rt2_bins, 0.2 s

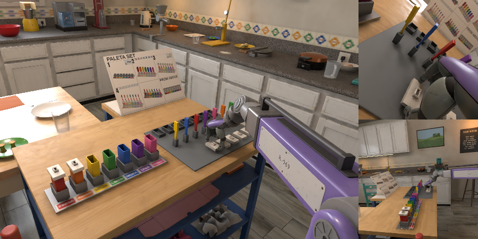R 631 -263 31, 0 0 -100, 100 3 0, 26, tips 15 15 122, 15 79 123, 7 32 79, -8 29 72, -16 30 62. Base. Camera 39 409 589, 68 -57 -46, -62 -78 4

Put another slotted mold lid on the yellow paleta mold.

0 127 152 147 128 128 128 226 128 128 128 128 128 128 128 127 126 128 127 126 128 128 127 128 128 128
